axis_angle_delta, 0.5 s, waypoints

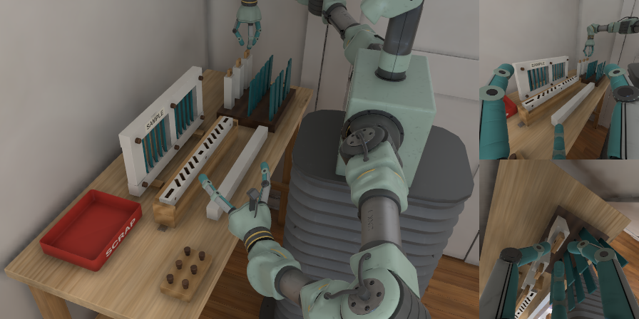R 503 -596 186, 0 0 -100, -100 10 0, 32, tips 0 -24 146, 21 12 147, -21 12 146. L 321 234 197, 56 -83 6, -74 -46 50, 142, tips 0 82 147, 71 -41 147, -71 -41 147. Base. Camera 124 945 847, 20 -76 -61, -96 -27 2

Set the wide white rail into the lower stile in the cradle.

right position: 0.0 0.0 -3.5; rotation: 0.65 -0.75 -0.12 0.1; gripper: 3.2; thumb: 0.0 0.0 0.0; index: 0.0 0.0 0.0; middle: 0.0 0.0 0.0
left position: 0.0 0.0 0.0
base: 0.0 0.0 0.0
